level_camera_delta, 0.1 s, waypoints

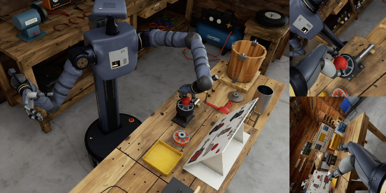R -419 802 811, 97 -3 -25, -23 25 -94, 96, tips 15 -12 123, 21 106 124, 4 106 125, -13 107 122, -28 104 102. L 259 965 1038, 1 100 0, 61 0 -79, 44, tips 15 -17 124, 24 -76 126, 6 -76 125, -10 -42 56, -22 -42 51. Base. Camera 1971, 2 67 74, 100 -3 0

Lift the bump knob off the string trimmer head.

R500500500 L500500499499470501485t502474494i498515497m500513496r500501501l501501501 B500500500
